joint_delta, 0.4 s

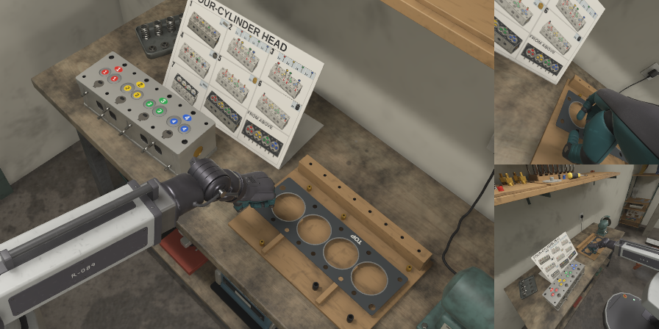R joints -8 80 19 -6 -43 8, 652 87 77, 2 -2 -100, 100 5 2, 7, tips 18 28 104, 18 65 105, 6 36 87, -9 31 78, -19 32 71. Torso joints 708. Base. Camera 266 -555 1274, 29 51 -81, 87 -50 0

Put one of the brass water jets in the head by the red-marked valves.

R613459492715517164497t500502499i500498498m500501500r500500499l501500500
